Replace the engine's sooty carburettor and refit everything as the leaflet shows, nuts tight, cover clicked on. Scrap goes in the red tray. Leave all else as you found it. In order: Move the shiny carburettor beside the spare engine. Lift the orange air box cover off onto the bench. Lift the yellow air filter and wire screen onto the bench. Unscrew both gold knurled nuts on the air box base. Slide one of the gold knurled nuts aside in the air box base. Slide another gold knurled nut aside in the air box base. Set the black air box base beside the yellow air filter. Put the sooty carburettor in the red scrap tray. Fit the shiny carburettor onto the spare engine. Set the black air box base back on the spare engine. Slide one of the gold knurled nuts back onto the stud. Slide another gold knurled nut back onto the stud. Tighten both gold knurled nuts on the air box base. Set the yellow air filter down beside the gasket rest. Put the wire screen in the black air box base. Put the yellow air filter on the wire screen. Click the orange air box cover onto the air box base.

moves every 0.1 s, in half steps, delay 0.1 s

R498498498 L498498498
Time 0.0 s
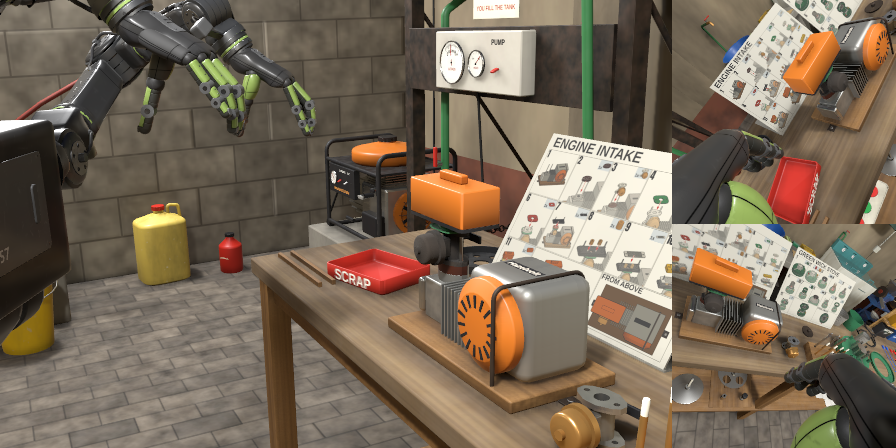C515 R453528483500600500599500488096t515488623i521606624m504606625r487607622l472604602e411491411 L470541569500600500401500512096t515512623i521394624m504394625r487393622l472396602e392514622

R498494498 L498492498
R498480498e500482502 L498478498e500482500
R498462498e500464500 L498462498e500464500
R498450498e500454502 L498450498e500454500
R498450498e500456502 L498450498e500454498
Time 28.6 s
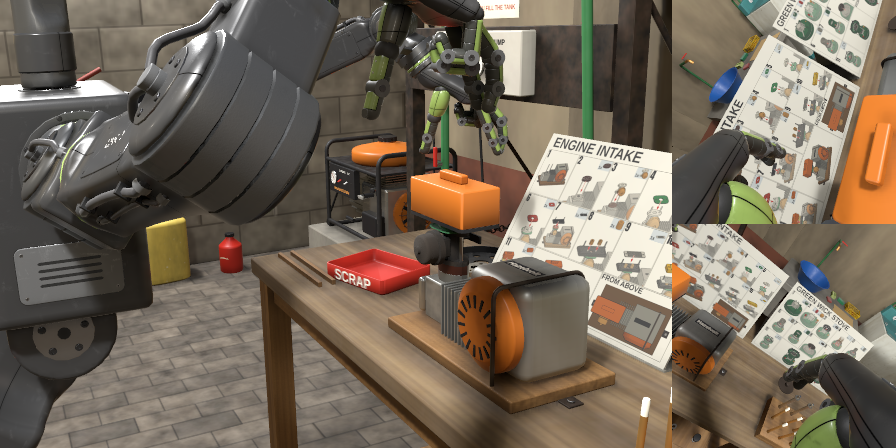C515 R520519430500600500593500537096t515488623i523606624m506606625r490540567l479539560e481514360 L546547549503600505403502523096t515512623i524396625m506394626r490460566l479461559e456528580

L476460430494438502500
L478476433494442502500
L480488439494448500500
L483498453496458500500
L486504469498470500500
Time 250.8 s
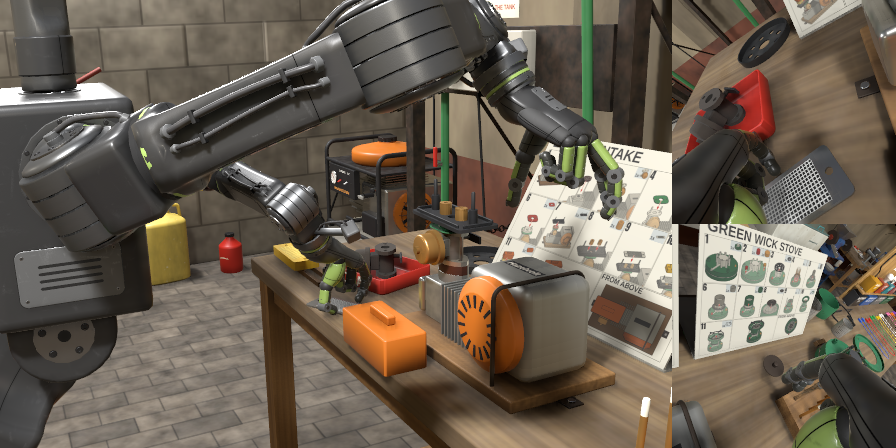C515 R562553466500600500585500448096t515491624i523602625m506603625r490541566l479539560e511505408 L499617555500600500438500422033t514486611i516419612m506456567r490459560l478459555e433560593

Li500499501
hold
hold
Lt501500500i499500500m500500507r500501506l501502505
L496508498t501497499i500503499m500500505r500501504l501501503
Lm500500501r499500501l501500500
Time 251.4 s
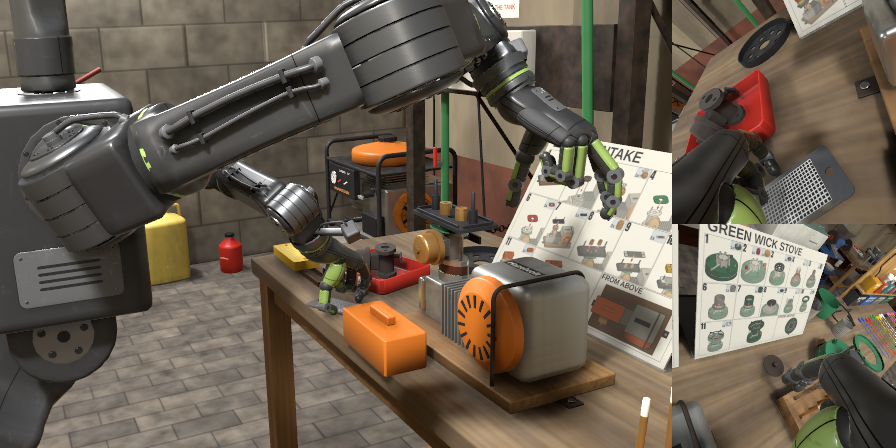C515 R562553466500600500585500448096t515491624i523602625m506603625r490541566l479539560e511506408 L499618555500600500438500422033t514487611i515420612m506456569r491459561l478460556e434559593

Lm500500497r500500497
Lm500500497r500500497l500500498
Lt501498500i500502500m500500497r500500497l500500498
hold
hold
L496498500t501498500m500500498r500499499l500499499
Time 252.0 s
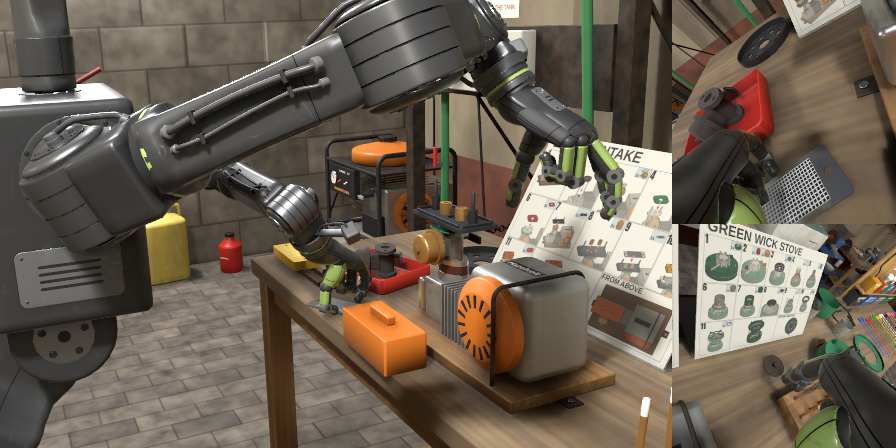C515 R562553466500600500585500448096t515491624i523602625m506603625r490541566l479539560e511506408 L499618555500600500438500422031t514485610i515421610m506456568r490460560l479460555e434559593

L496492500
L498486500
L498482500
L498480500
L498480500
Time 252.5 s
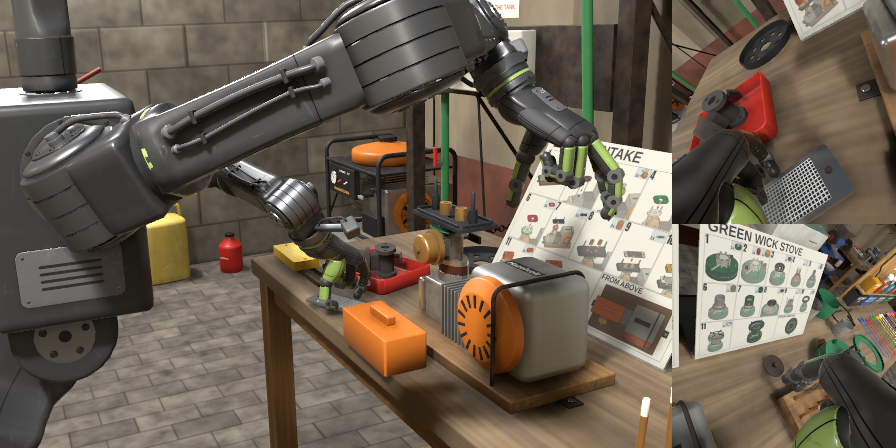C515 R562553466500600500585500448096t515491624i523602625m506603625r490541566l479539560e511506408 L499615555500600500437500422030t515484610i515422611m506456566r490459559l478459554e434558594

L500482500
L500484498
L498490498
hold
hold
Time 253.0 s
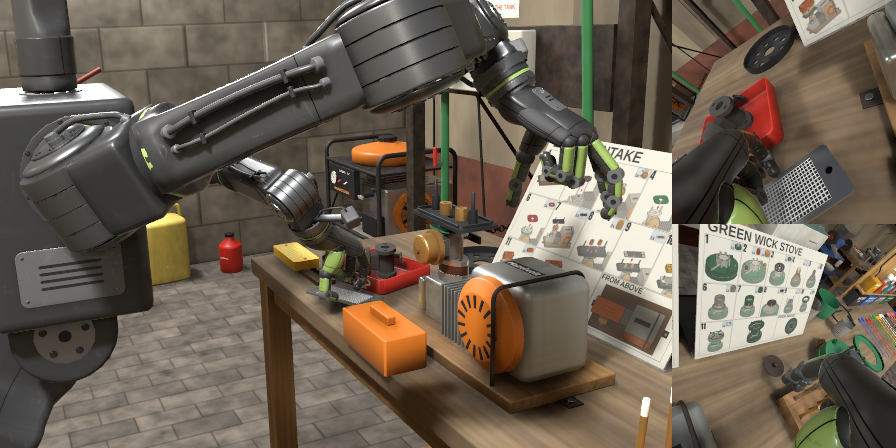C515 R562553466500600500585500448096t515491624i523602625m506603625r490541566l479539560e511506408 L499612555500600500437499422030t515484610i515422611m506456566r490459559l478459554e434557594

L498474500
L500448500
L500436498e508468504
L502434498e510468503
L504434496500502500500e510466503
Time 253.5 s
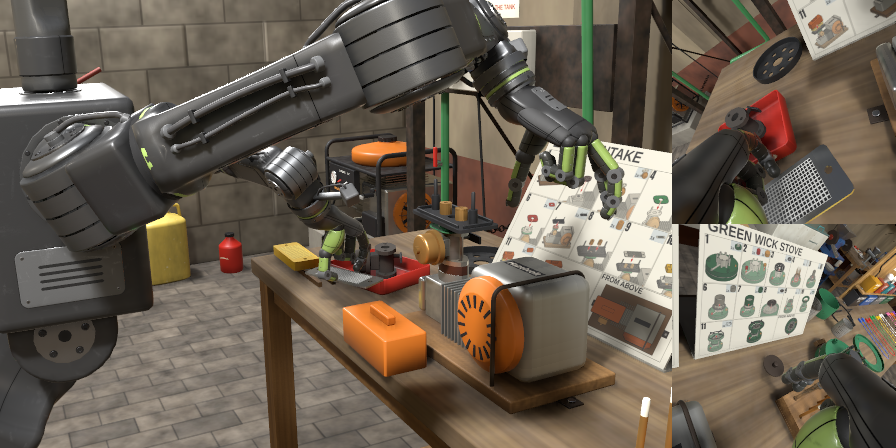C515 R562553466500600500585500448096t515491624i523603625m506603625r490541566l479539560e511505408 L499601555500600500437500422030t515484610i515422611m506456566r490459559l478459554e435553595

L504434496e512470499
L504432494500502500500e512472499
L506434492500504500500e512470499
L508434492e514462497
L513434491502504500500e518448493
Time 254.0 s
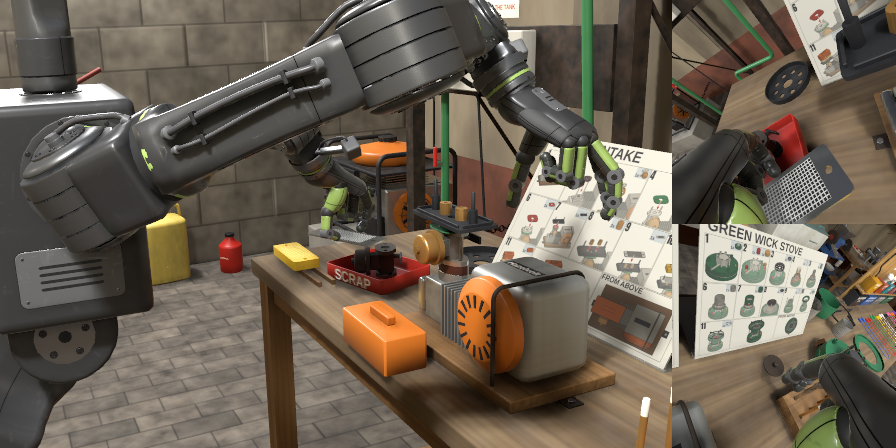C515 R562553466500600500585500448096t515491624i523602625m506603625r490541566l479539560e511506408 L501584554500600499435500424030t515484610i515422611m506456566r490459559l478459554e437544595

L515436489502506502500e518444493
L517438487500506502500e515438491
L519438485500508500500e515452489
L523438483500510498500e517462485
L527442482500510498500e521468481
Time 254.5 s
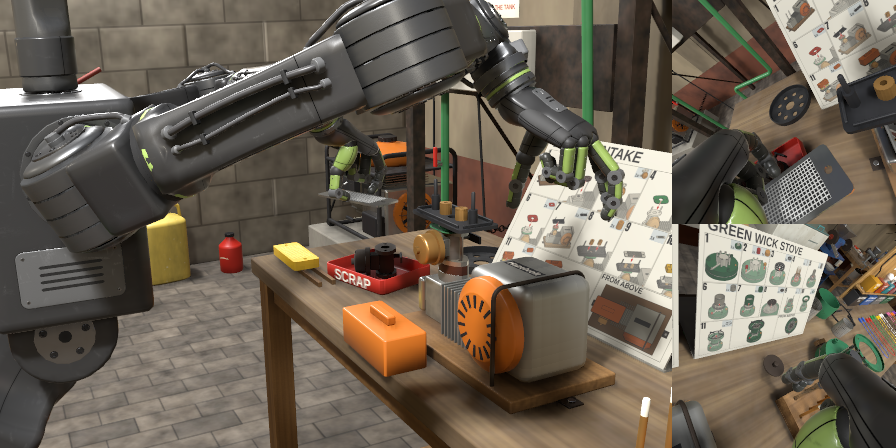C515 R562553466500600500585500448096t515491624i523602625m506603625r490541566l479539560e511506408 L506567550499600500430499428030t515484610i515422611m506456566r490459559l478459554e442530592

L531448478500512500500
L536454474500514500500
L540458470500514500500
L544466467500516500500
L548472465500518498500
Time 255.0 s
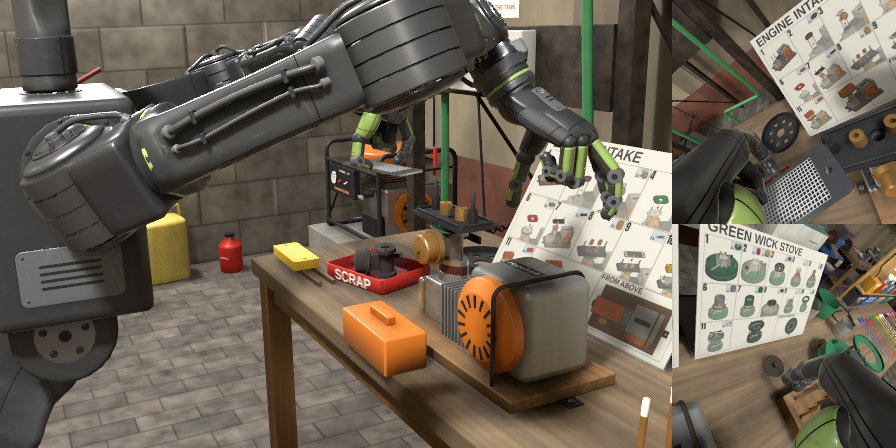C515 R562553466500600500585500448096t515491624i523602625m506603625r490541566l479539560e511505408 L516554543499600500422499437030t515484610i515422611m506456566r490459559l478459554e449522586

L550482465500520498500
L550490465500520498500
L550500465500520498500
L548506463500520498500
L548512465500518498500
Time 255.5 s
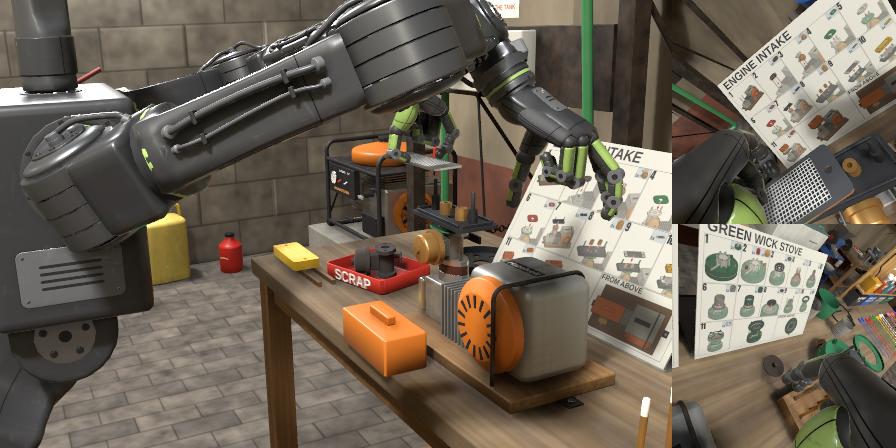C515 R562553466500600500585500448096t515491624i523602625m506603625r490541566l479539560e511505408 L531552534499600500412499453030t515484610i515422611m506456566r490459559l478459554e457521577

L544516469500518498500
L531522476500514500500
L517520485500508500500
L506512494
hold
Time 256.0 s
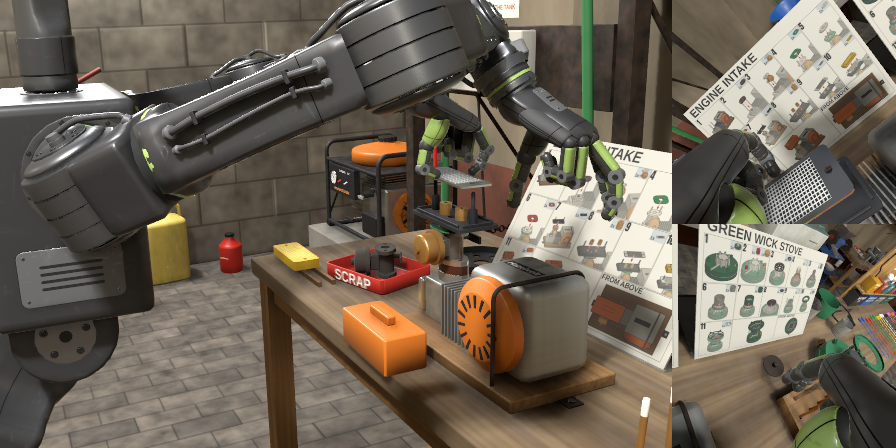C515 R563553466500600500585500448096t515491624i523602625m506603625r490541566l479539560e511505408 L541557527499600500406499465030t515484610i515422611m506456566r490459559l478459554e464524570

hold
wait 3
L496498502
hold
L496496502
L496496502
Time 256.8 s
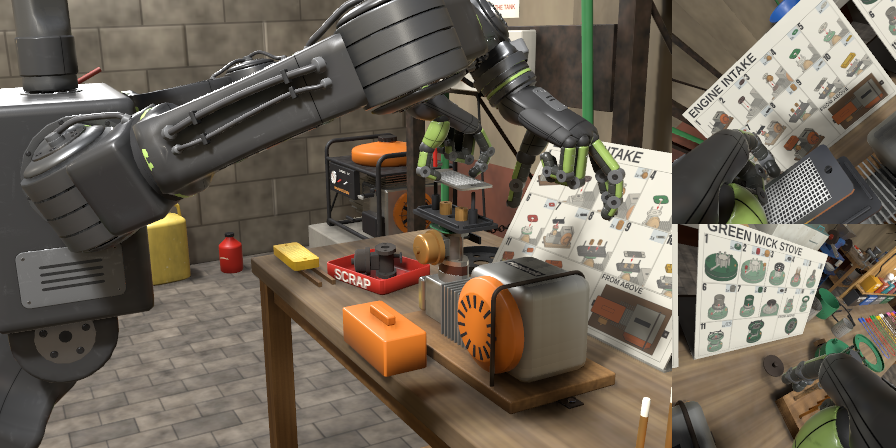C515 R562553466500600500585500448096t515491624i523602625m506603625r490541566l479539560e511505408 L541557527499600500406499465030t515484610i515422611m506456566r490459559l478459554e464525571

hold
hold
L498500500498500498500
L496504502498500496500
L496504502498500494500
L496502502496500496500i500502499
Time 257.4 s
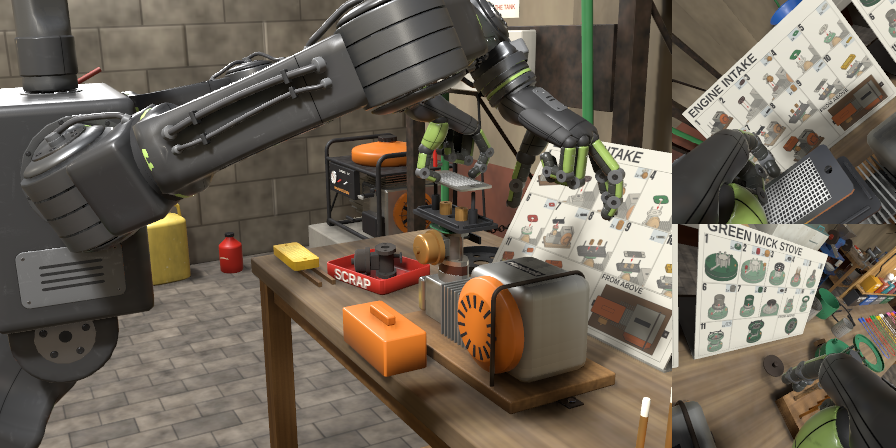C515 R562553466500600500585500448096t515491624i523602625m506603625r490541566l479539560e511505408 L541558527501600499406501465030t515484610i515422611m506456566r490459559l478459554e463526571

L496502502498500498500
L498504500
L498506500
L498504500i500501500
hold
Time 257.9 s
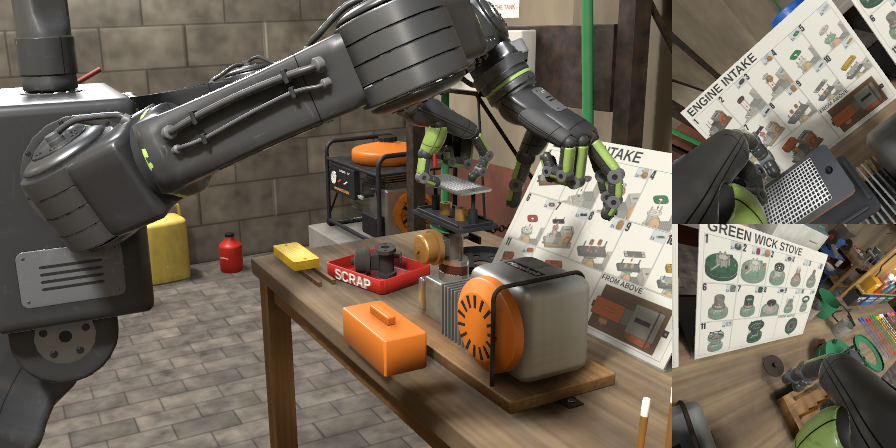C515 R562553466500600500585500448096t515491624i523602625m506603625r490541566l479539560e511505408 L541559527503600498406502465030t515484610i516422610m506456566r490459559l478459554e463527573

hold
L496502500t499499499
L496504500
hold
Lt500499500
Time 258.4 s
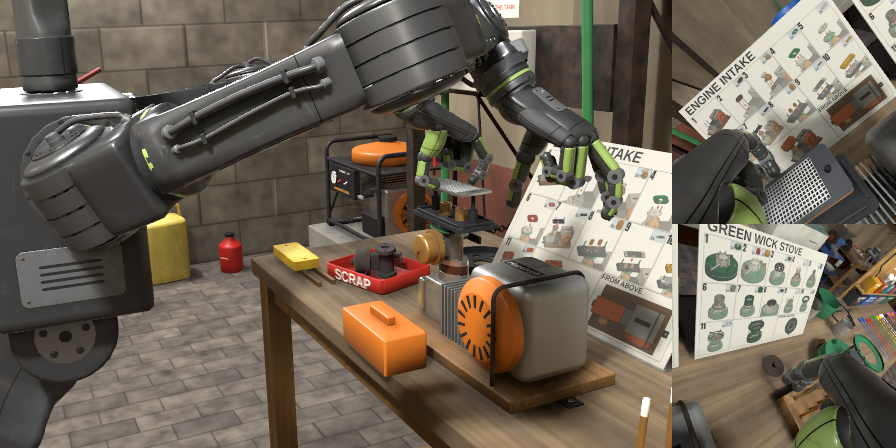C515 R562553466500600500585500448096t515491624i523602625m506603625r490541566l479539560e511505408 L541560527503600498406502465030t515484609i515422611m506456566r490459559l478459554e463528573

hold
hold
L498506502
L498512502
L496516500
L496514500
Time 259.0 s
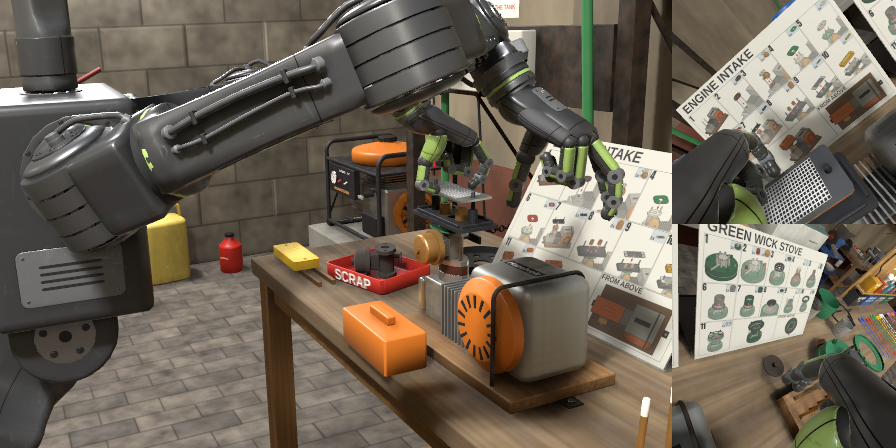C515 R562553466500600500585500448096t515491624i523602625m506603625r490541566l479539560e511505408 L541562527503600498407502465030t515484610i515422611m506456566r490459559l478459554e462529573

L496512500
L496510500
hold
L498500502t501499497i500500497m500500508r500501507l501502506
Lt501501500i500499500r500501506l501502505
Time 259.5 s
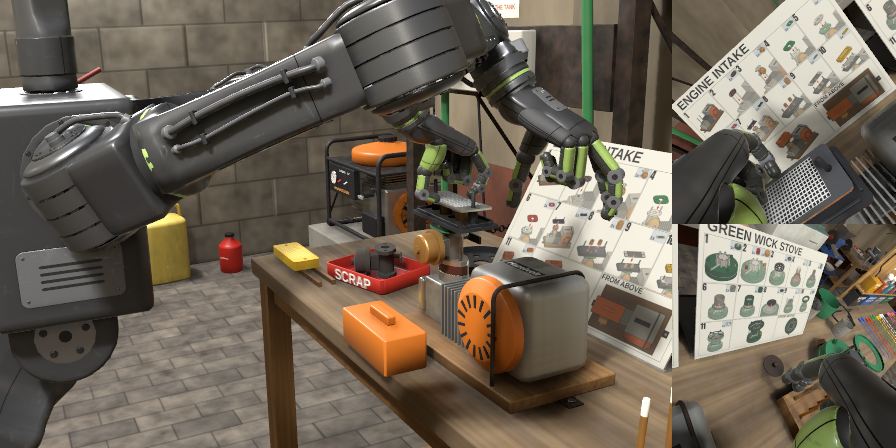C515 R562553466500600500585500448096t515491624i523602625m506603625r490541566l479539560e511505408 L540565527503600498407502465028t515483609i516423610m506456566r490459559l478459554e462530573

Lt501503499i500498498r500501505l500501505
Lt500501500i500499500l500500501
Lt500501502i500499502
Lt500504508i500496508
Lt499508511i499492511
Li499492509
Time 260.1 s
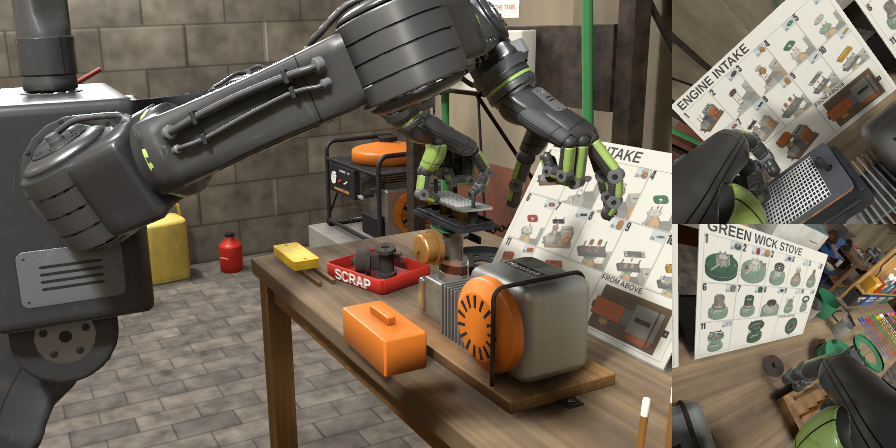C515 R562553466500600500585500448096t515491624i523602625m506603625r490541566l479539560e511505408 L540565527503600498407502465032t516486611i516420612m506456574r490460566l479461559e462531573

hold
Li500499501
Lt500502501
hold
Lt500501500
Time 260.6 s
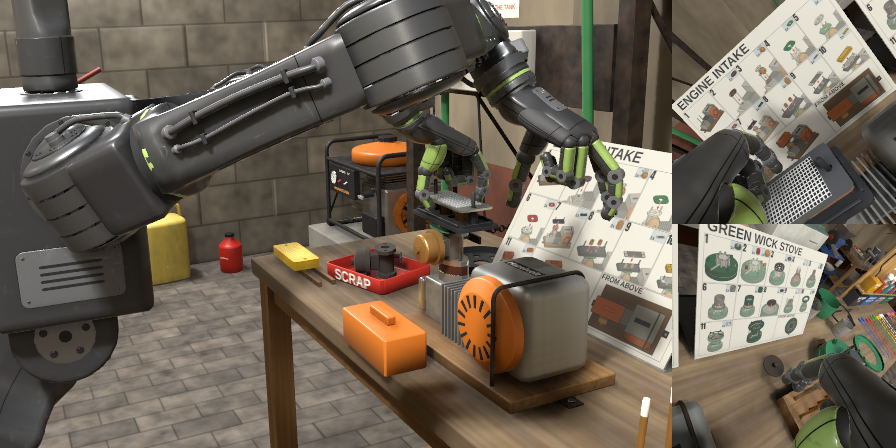C515 R562553466500600500585500448096t515491624i523602625m506603625r490541566l479539560e511505408 L540565527503600498407502465043t515492620i515413621m506456574r490460566l479461559e462530573

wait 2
Lt500503503i500492505
L496496500t499512504i500488504
Lt500511504
L498492500t503508501
L498478502t501502500
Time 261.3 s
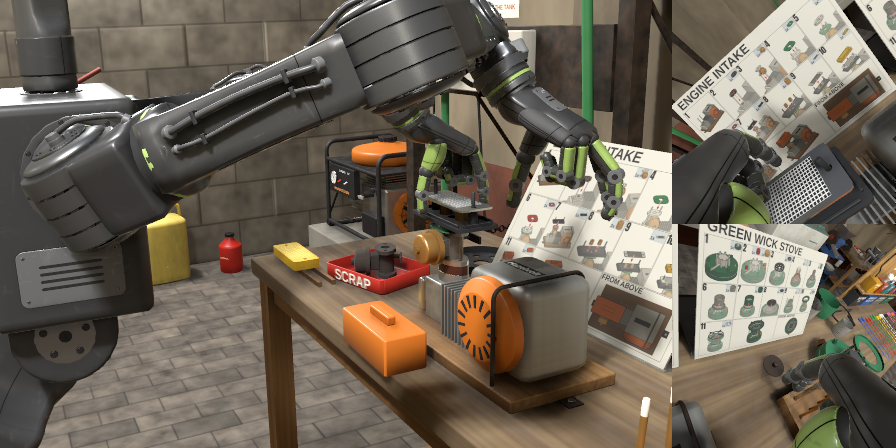C515 R562553466500600500585500448096t515491624i523602625m506603625r490541566l479539560e511505408 L540565527503600498407502465061t515505624i515401625m506456574r490460566l479461559e462530573

L498460502
L494448506
L487442511
L478452529
L465470546500498500500
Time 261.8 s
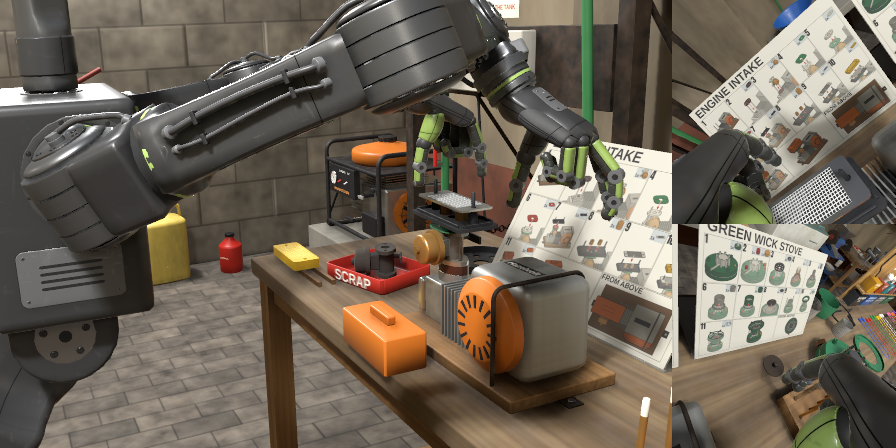C515 R562553466500600500585500448096t515491624i523602625m506603625r490541566l479539560e511505408 L539553529503600498406502465062t515505624i515401625m506456574r490460566l479461559e462526573

L452490565
L443504577500498502500e442506561
L441516583
L441524581
L441532579500498502500
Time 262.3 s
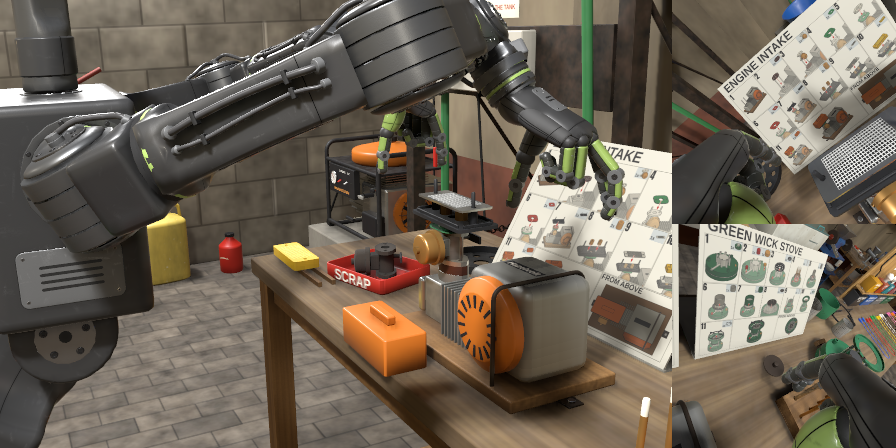C515 R562553466500600500585500448096t515491624i523602625m506603625r490541566l479539560e511506408 L525554548502600499407502463062t515505624i515401625m506456574r490460566l479461559e448526587

L443534577
L443536577
L444538575e420518535
L444540575502498502500e418518531
L446542575e416518525
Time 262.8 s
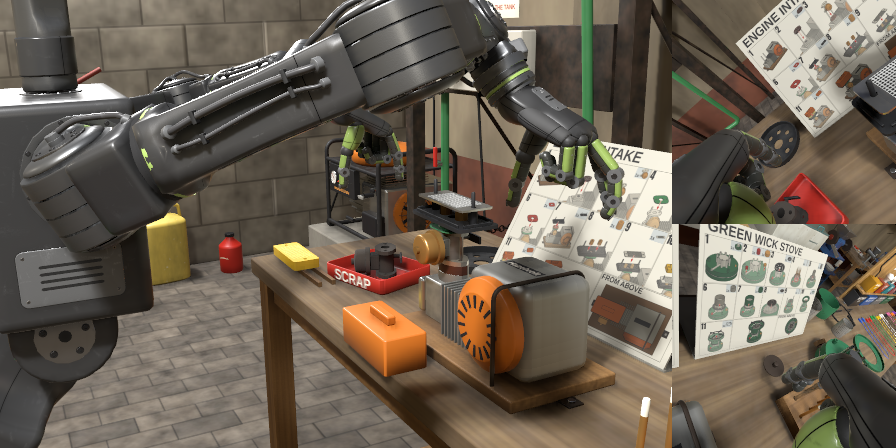C515 R562553466500600500585500448096t515491624i523602625m506603625r490541566l479539560e511506408 L510564570502600499407501462062t515505624i515401625m506456574r490460566l479461559e426533601

L446544573e415516519
L446546573500498502500
L446544571
L446546573500498500500
L446546571
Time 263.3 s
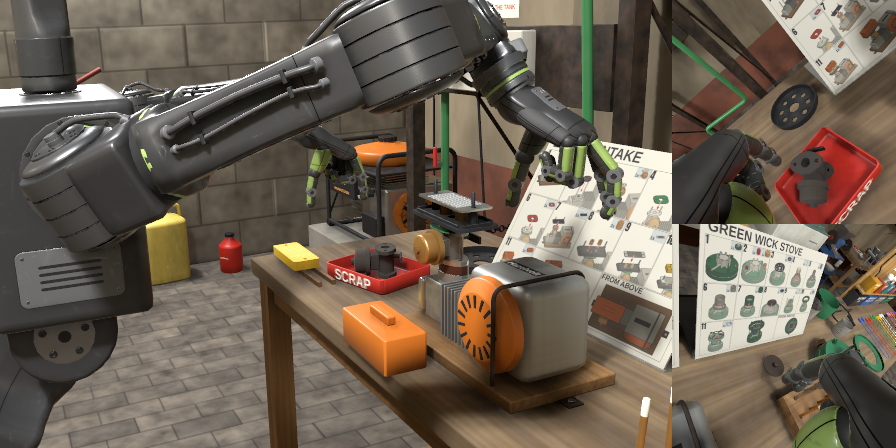C515 R562553467500600500585500448096t515491624i523602625m506603625r490541566l479539560e511506408 L495577590501600499408500461062t515505624i515401625m506456574r490460566l479461559e402538605

L446548571
L448548571500498502500
L448548569
L452546565502498500500
L457542558502498500500
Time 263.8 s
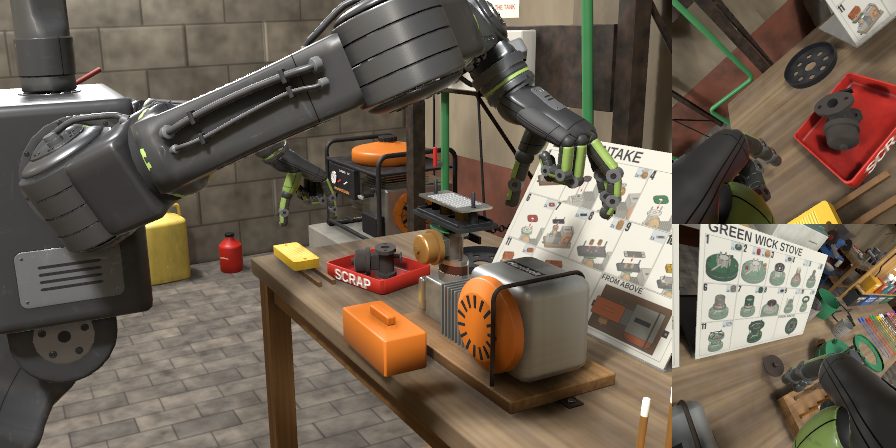C515 R562553467500600500585500448096t515491624i523602625m506603625r490541566l479539560e511506408 L481591610500600499409500459062t515505624i515401625m506456574r490460566l479461559e384538604

L463534544
L474524531
L487512515
hold
hold
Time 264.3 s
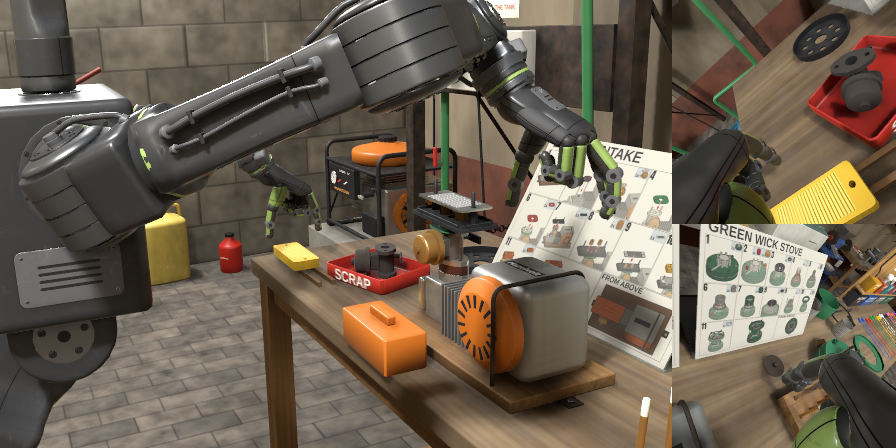C515 R562553467500600500585500448096t515491624i523602625m506603625r490541566l479539560e511506408 L474598620500600500409500459062t515505624i515401625m506456574r490460566l479461559e377538602

hold
hold
hold
L500496494
hold
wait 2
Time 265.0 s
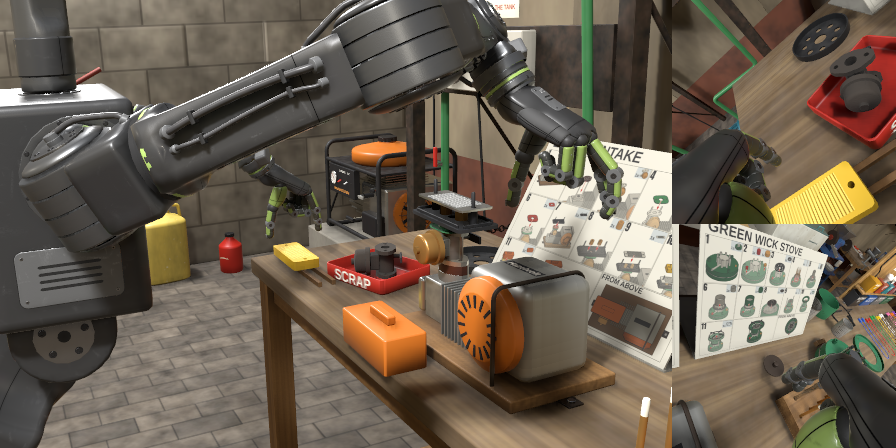C515 R562553467500600500585500448096t515491624i523603625m506603625r490541566l479539560e511506408 L474598619500600500409500459062t515505624i515401625m506456574r490460566l479461559e377538602

Lt500501500i501499500m500500501
Lt500502500i503498500m499499512
Lt500504500i506495500m498487534
Lt500505499i507495499m499456547
Lt500504499i506496499m501442537
Lm502458516
Lm502475502
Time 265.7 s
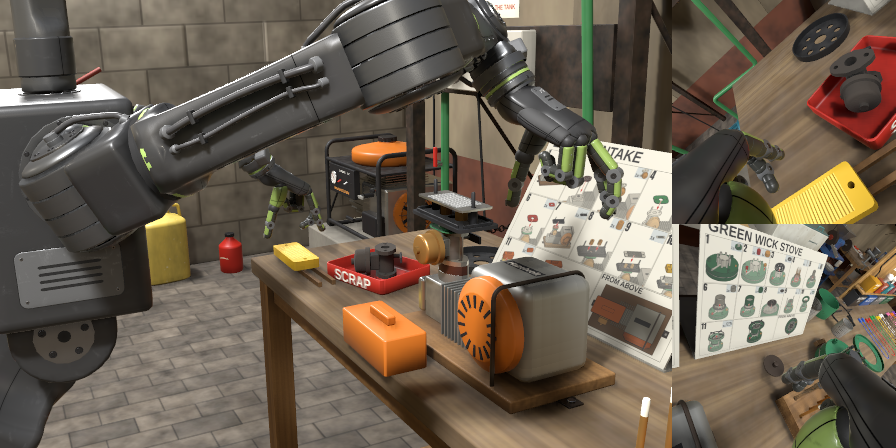C515 R562553467500600500585500448096t515491624i523602625m506603625r490541566l479539560e511506408 L474598619500600500409500459088t515511623i522397625m505419624r490460566l479461559e377538602

Lt500501500
hold
hold
L500500498t500499501i500499500m500501500
L498510498t500489502i500509500m500512500
